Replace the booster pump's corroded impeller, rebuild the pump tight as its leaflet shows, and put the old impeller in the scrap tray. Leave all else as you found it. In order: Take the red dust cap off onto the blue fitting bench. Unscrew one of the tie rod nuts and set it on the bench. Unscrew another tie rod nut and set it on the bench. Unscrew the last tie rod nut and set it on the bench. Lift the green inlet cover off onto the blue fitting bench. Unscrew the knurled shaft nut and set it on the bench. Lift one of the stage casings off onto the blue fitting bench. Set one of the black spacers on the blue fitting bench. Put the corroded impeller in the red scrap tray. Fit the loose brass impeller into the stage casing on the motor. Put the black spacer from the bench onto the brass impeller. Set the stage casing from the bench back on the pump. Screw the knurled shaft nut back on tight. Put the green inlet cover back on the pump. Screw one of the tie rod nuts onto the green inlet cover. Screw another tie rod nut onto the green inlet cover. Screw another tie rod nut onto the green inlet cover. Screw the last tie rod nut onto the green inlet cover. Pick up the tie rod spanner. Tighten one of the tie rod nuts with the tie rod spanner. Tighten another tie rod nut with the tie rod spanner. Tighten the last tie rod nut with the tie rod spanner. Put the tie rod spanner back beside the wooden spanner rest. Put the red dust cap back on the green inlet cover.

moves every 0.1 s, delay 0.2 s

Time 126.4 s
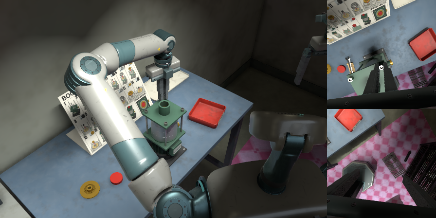C544 R635671464500600501599500515128e701630416 L498708481500600500567500574012e445627415

L500501500500416500500e518476493
L500501500500423500500e508490497
L499501499500436500500
L499501499500458500500
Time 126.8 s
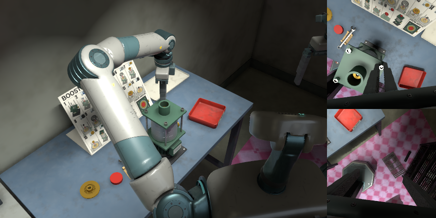C544 R635671464500600501599500515128e701630416 L498708481500600500478500598012e451620413

L499501499500477500500
hold
hold
hold
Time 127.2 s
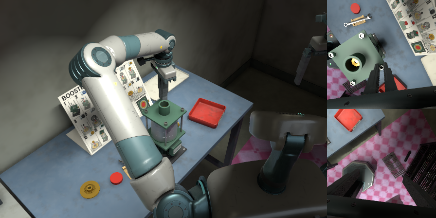C544 R635671464500600501599500515128e701630416 L498708481500600500452500588012e451620413

hold
L500501499500500500510
L500501499500500500509
hold
L500500499
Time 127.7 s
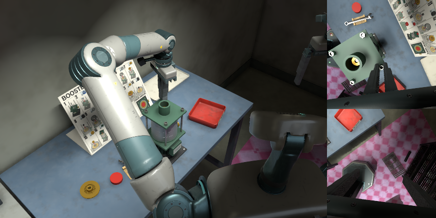C544 R635671464500600501599500515128e701630416 L498709481500600500452500588021e451620413

L500500499501507500500
L500500499501530500500
L500500499500554500500
L499501499500573500500
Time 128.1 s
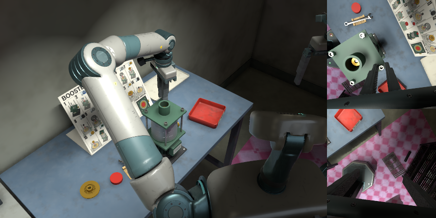C544 R635671464500600501599500515128e701630416 L498708481500600501458499591021e451620413

L499501499500581500500
L499501499500584500500
L500500499501586501500
L500501499501586501500e488523507
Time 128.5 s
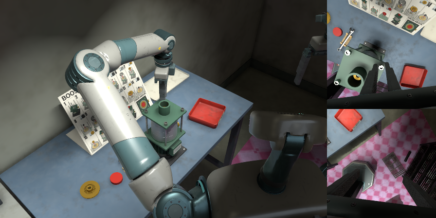C544 R635671464500600501599500515128e701630416 L498708481500600500534500594021e445628415

L500501499500586501500
L499501499500586500500
L500500499500586500500e491521507
L499501499500585500500
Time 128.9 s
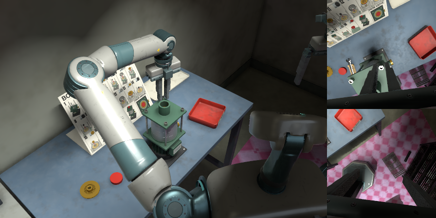C544 R635671464500600501599500515128e701630416 L498708481500600500595500533021e441635418

L499501499500584500500
L500501499500583500500e495518506
L500501499500583501500
L500500499500582501500
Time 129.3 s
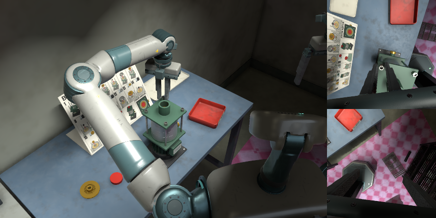C544 R635671464500600501599500515128e701630416 L498709481500600500579500439021e439641420

L500500499500582501500e496516505
L500500499500582500500
L500501499500583500500
L500501499500583500500e497515504
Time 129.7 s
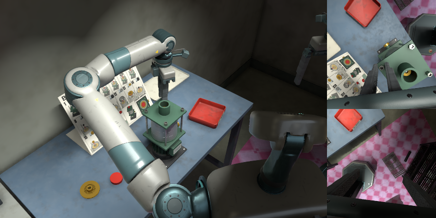C544 R635671464500600501599500515128e701630416 L498708481500600500517500401021e438646421

L500501499500583500500
L500501499500582501500
L499500499500582501500e500511505
L500501499500578501500
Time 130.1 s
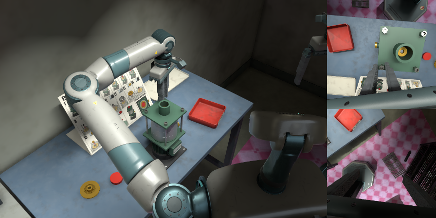C544 R635671464500600501599500515128e701630416 L498708481500600501429501430021e437651422

L499501499500571501479
L500501499500554500500
L500501498500533500500
L500500498500516500500
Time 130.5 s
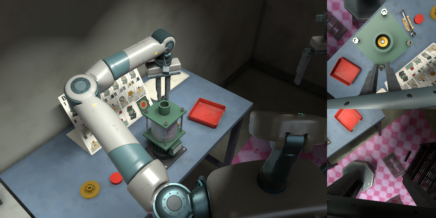C544 R635671464500600501599500515128e701630416 L498709481500600500400500493021e436654424

hold
L500500499
hold
L500500499500485500500e502486496
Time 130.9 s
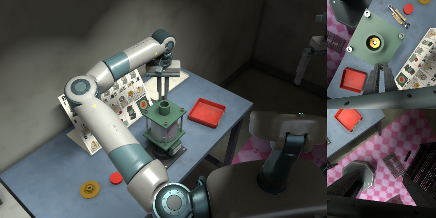C544 R635671464500600501599500515128e701630416 L498709481500600500400500502012e436655424

L500500499500462500500e503478493
L500500499500440500500
L500500499500427500500
L500500499500421499500e503482494
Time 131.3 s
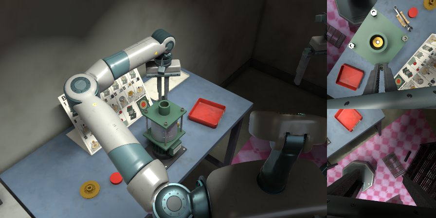C544 R635671464500600501599500515128e701630416 L498709481500600500403500474012e437651423

L500500499501419499500
L500500499501419499500
L500500499500422500500
L500500499500424499500
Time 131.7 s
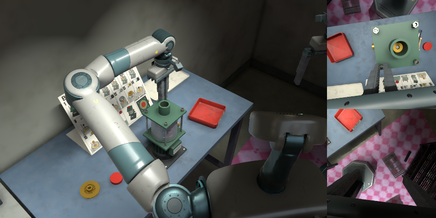C544 R635671464500600501599500515128e701630416 L498709481500600500453500411012e438646421

L500500499500424499500
L500500499501422499500
L500500499500420500500
L500500499500418500500e506483495
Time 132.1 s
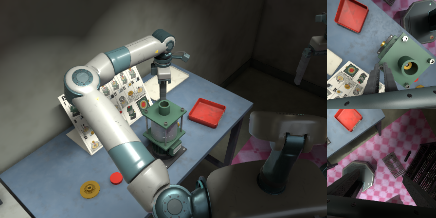C544 R635671464500600501599500515128e701630416 L497708481500600500531500405012e439642420

L500500500500417500500
L500500500501415500500
L500500500501414500500e509478494
L500500500501414500500
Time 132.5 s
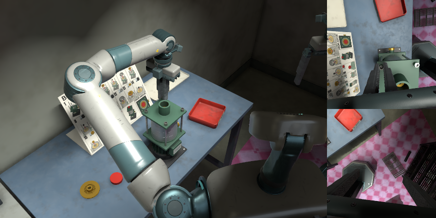C544 R635671464500600501599500515128e701630416 L498708481500600500596500471012e440637418

L500500500501414500500e512475493
L500500500501414500500
L500500500501413499500
L500500500500413499500e516474492
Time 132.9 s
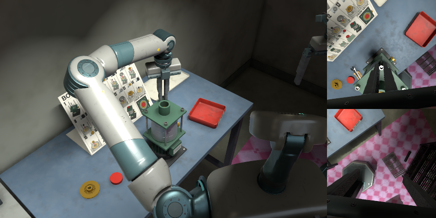C544 R635671464500600501599500515128e701630416 L498708481500600500582500557012e444631416

L500500500500413499500
L500500499500414500500
L500500499500420500500e517479494
L500500499500428500500
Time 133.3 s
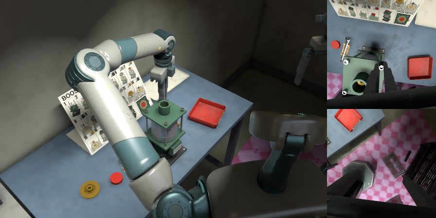C544 R635671464500600501599500515128e701630416 L498708481500600500507500600012e448623414

L500500499500447500500
L500500499500468500500
hold
hold
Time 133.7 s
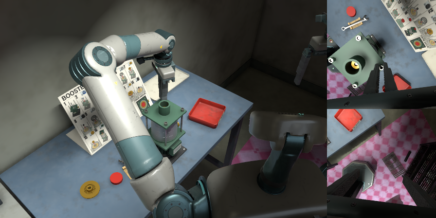C544 R635671464500600501599500515128e701630416 L498708481500600500456500590012e452618413

hold
hold
L500500499500500500510
L500500499500500500509
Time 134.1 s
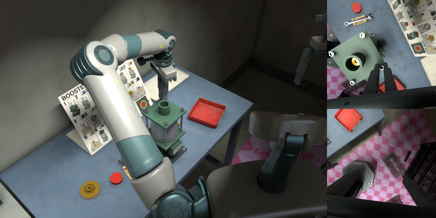C544 R635671464500600501599500515128e701630416 L498708481500600500452500588012e453618413

hold
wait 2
L499501499500518500500
L500501499500542500500
L500501499500565500500
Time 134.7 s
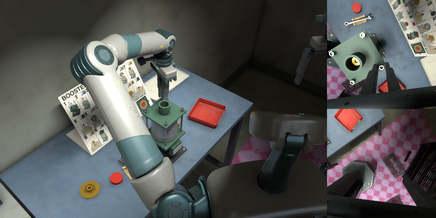C544 R635671464500600501599500515128e701630416 L498708481500600500452500588021e453618413

L499501499500578500500
L499501499501583500500
L499500499501585500500e483525507
L500501499501586500500
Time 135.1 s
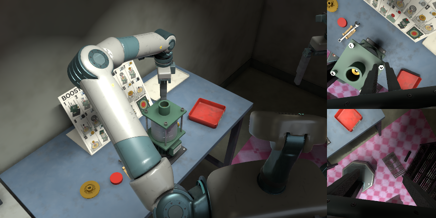C544 R635671464500600501599500515128e701630416 L498708481500600500523500597021e447625415

L500500499500586501500
L500501499500586501500e490522508
L499500499500586501500
L499501499500586500500
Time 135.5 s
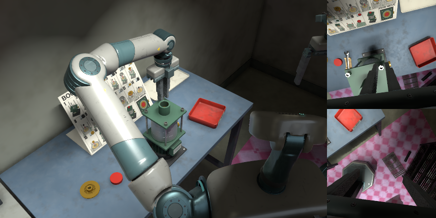C544 R635671464500600501599500515128e701630416 L498708481500600500585500553021e443632417

L500500499500587500500e491521506
L500501499500586500500
L500501499500585500500
L500501499500583500500e495518506
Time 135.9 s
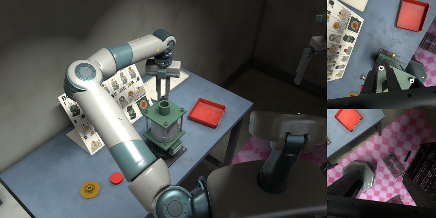C544 R635671464500600501599500515128e701630416 L498708481500600500590500456021e440639419

L500501499500583500500
L499501499500582501500
L500500499500582501500e497515505
L500501499500582501500
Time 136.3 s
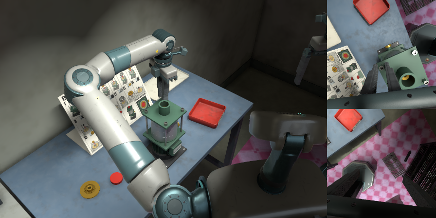C544 R635671464500600501599500515128e701630416 L498708481500600500535500406021e438644420

L500500499500582500500
L499501499500582500500e497515505
L499500499500582500500
L499501499500580501500
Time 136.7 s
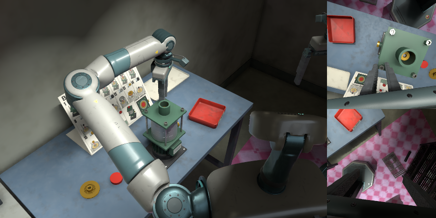C544 R635671464500600501599500515128e701630416 L498708481500600500444500417021e437649422

L500501499500574501500e500512505
L500501498500562501479
L500500499500542500500
hold
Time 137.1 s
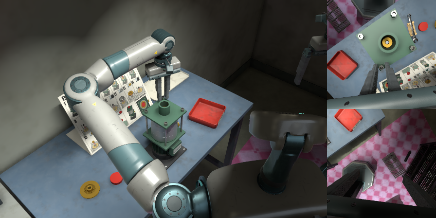C544 R635671464500600501599500515128e701630416 L498708481500600500402500482013e436653423

L500500499500510500500
L500500499500496500500
L500500499500472500500
L500500499500448500500e501488496
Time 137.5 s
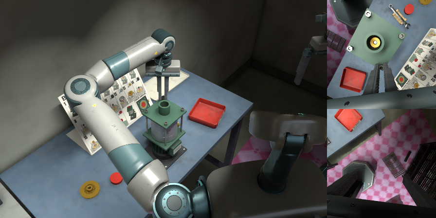C544 R635671464500600501599500515128e701630416 L498708481500600500400500501012e436654424

L500500499500430500500
L500500499500421500500
L500500499500418499500
L500500499500416499500e503484495
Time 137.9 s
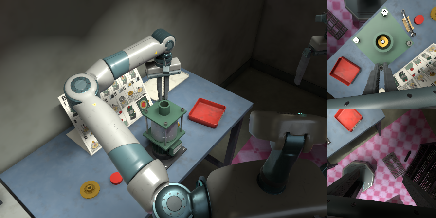C544 R635671464500600501599500515128e701630416 L497708481500600500417500444012e437651423

L500500499501416499500
L501500499501416500500
L501500499501416499500e504482494
L501500499500416499500
